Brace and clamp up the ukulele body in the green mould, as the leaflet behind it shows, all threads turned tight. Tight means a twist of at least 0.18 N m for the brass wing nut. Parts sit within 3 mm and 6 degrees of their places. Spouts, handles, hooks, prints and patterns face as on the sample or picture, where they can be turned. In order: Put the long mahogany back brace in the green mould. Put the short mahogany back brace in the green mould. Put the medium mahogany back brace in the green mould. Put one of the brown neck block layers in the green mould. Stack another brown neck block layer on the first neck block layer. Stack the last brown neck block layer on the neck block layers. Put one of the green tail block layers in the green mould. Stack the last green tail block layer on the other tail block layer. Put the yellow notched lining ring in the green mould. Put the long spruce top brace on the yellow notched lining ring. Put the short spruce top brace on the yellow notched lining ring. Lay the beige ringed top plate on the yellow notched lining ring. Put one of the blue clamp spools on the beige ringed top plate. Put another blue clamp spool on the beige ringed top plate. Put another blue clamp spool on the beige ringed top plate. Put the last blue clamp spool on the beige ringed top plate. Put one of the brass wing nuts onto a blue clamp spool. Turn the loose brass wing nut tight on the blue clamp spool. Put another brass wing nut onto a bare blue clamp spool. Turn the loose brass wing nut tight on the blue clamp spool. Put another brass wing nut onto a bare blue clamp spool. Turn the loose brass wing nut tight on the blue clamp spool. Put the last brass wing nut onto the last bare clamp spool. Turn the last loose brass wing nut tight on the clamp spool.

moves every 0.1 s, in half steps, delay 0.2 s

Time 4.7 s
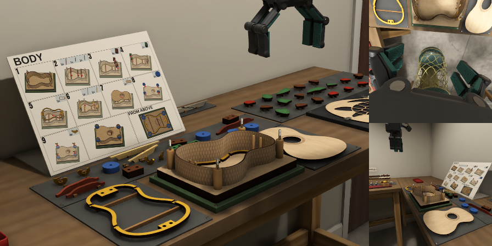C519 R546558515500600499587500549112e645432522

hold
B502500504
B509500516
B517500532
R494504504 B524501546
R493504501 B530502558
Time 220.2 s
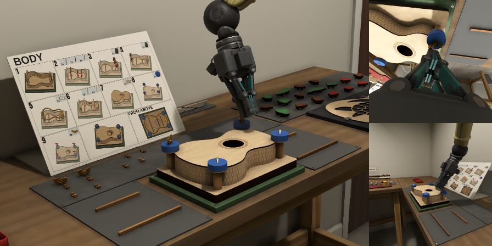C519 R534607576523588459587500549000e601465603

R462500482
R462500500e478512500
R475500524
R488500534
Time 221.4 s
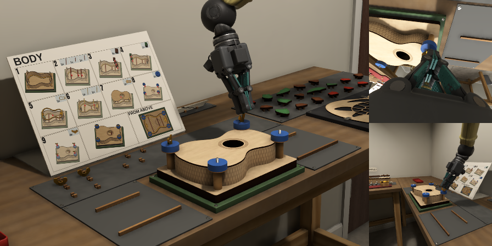C519 R534607585523588458587501549000e603467605

R521502461
R499504464
R471502473
R455500474
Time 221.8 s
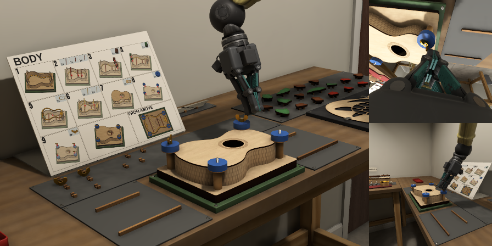C519 R538607580523588459587501549000e605465605

R451500477
R463500498
R475498524e495516511
R488500534
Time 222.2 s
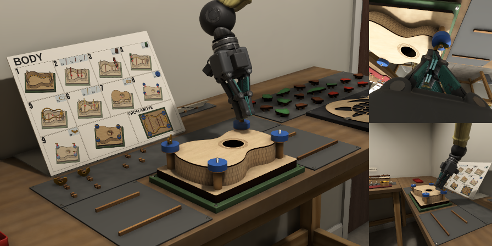C519 R531607575524588459587500550000e597466602

R498500532
R502490519
R502480505504500502534
R504484500512500508500
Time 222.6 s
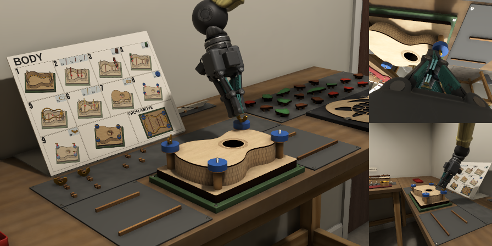C519 R527607580523588458587500549000e597469604

R506496501523500513500
R509506500528500516500
R508506502532500517500
R506506501532500517500
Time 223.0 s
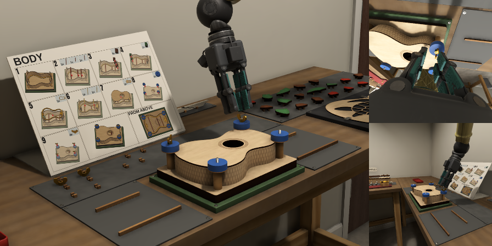C519 R528605581519592466587501549034e599462600

R509504500532500517500
R509506500528500516500
R506510501523500513500
R504516502514500509500
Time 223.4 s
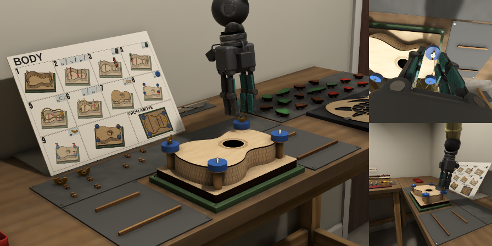C519 R530606582506599488587500549034e596450585

R502518501
R501512503
R500504500e499504506
hold
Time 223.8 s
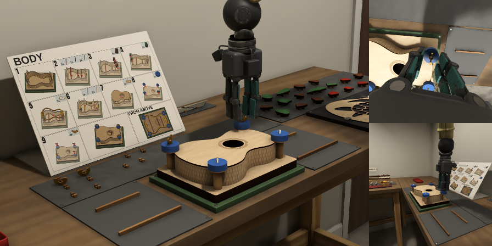C519 R531609582500600499587501549034e589445575

R499498497501500498466
hold
R500500500500500500500
hold
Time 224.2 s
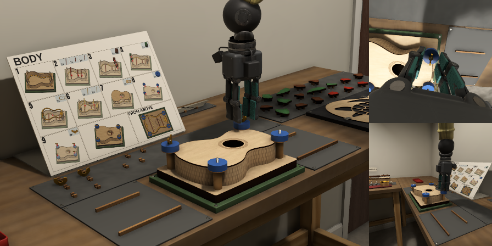C519 R531609582500600499587500550034e589446576

hold
hold
hold
hold
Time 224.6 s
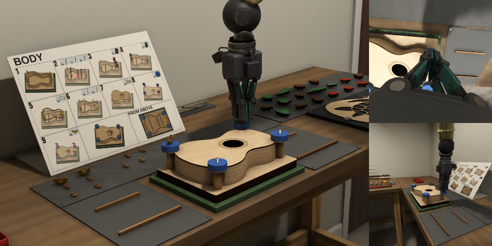C519 R531609582500600499587500550002e589446576

hold
hold
R498498499
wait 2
R498498499500544500500
R499498497500590500500
R499498497501608498500e458486440
